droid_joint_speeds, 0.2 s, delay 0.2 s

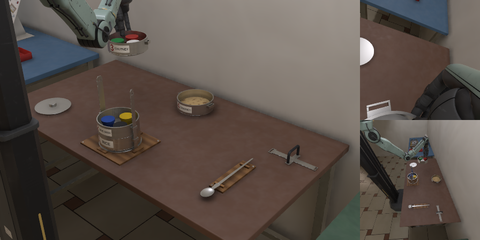R joints -28 36 87 10 -112 -35, 580 306 354, -15 -36 -92, 35 85 -39, 0, tips 20 48 147, 26 65 149, 6 65 150, -16 60 146. Torso joints 829. Base. Camera -579 -1229 999, 61 62 -49, 71 -71 -2

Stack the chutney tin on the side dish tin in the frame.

[0.00, 0.01, -0.04, 0.00, 0.02, -0.01, 1.00, 0.000, 0.000, 0.000, 0.000, 0.000, 0.000, 0.000, 0.000, 0.000, 0.000, 0.000, 0.000, 0.000, -0.263, 0.008, -0.34]
